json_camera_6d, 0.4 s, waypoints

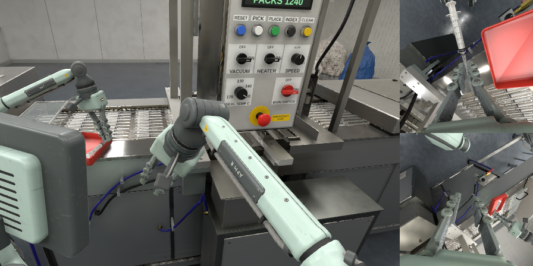R -104 112 540, -46 58 68, -78 -63 2, 28. L -341 11 870, 20 89 42, -95 7 30, 5. Camera 1446, 4 -89 -46
{"right": {"position": [-0.104, 0.112, 0.540], "rotation": [-0.437, 0.519, -0.735, -0.776, -0.631, 0.015], "gripper": 0.028}, "left": {"position": [-0.341, 0.011, 0.870], "rotation": [-0.236, 0.457, -0.857, -0.951, 0.070, 0.300], "gripper": 0.005}}

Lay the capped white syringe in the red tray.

{"right": {"position": [-0.104, 0.112, 0.539], "rotation": [-0.435, 0.519, -0.735, -0.776, -0.631, 0.014], "gripper": 0.028}, "left": {"position": [-0.441, -0.009, 0.954], "rotation": [-0.092, 0.444, -0.891, -0.995, -0.070, 0.068], "gripper": 0.000}}
